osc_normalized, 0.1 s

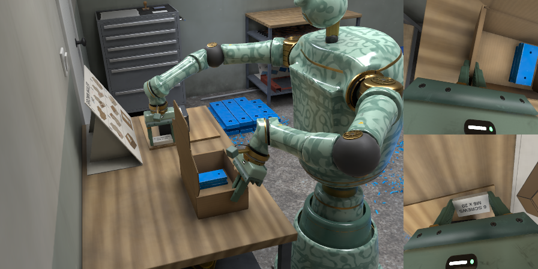R 602 -268 24, 0 1 -100, 100 0 0, 74. L 473 195 55, 47 0 -88, 0 -100 0, 9. Base. Camera 758 1082 736, -20 -87 -46, -97 25 -6

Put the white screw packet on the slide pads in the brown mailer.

[-0.002, 0.001, 0.135, 0.000, 0.000, 0.000, -0.16, 0.000, 0.000, 0.000, 0.000, 0.000, 0.000, 1.00, 0.000, 0.000, 0.000]
